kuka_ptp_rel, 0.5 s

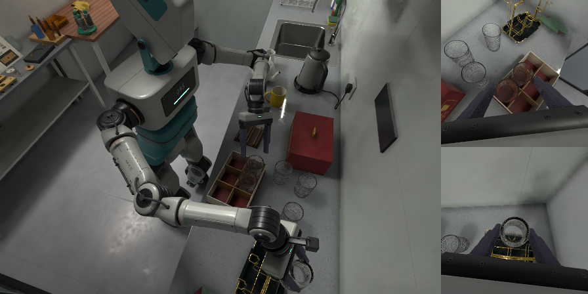R joints 88 31 -63 48 -116 77 14, 745 -331 262, 52 0 -85, 1 -100 0, 68. L joints 69 40 -66 119 -108 71 38, 460 25 193, 30 -51 -81, -62 -74 24, 97. Torso joints 377. Base. Camera 611 -519 1000, -29 50 -81, 87 48 -1

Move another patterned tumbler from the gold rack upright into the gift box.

R: PTP_REL {A1 -0.85, A2 6.11, A3 6.10, A4 10.70, A5 7.93, A6 4.99, A7 7.37}
R: GRIP(59.8)
L: PTP_REL {A1 -8.93, A2 8.70, A3 9.28, A4 4.62, A5 7.89, A6 -15.19, A7 2.19}
